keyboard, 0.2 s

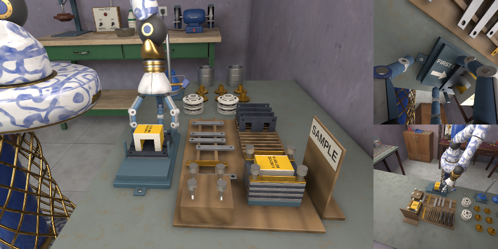R -95 320 597, -2 97 -25, -8 -26 -96, 95, tips 0 -57 147, 48 27 147, -47 27 147. Base. Camera 355, -2 47 88, 100 3 0

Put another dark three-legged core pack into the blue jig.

> s8 thumb 0 1 0 index 2 2 0 middle -1 1 0
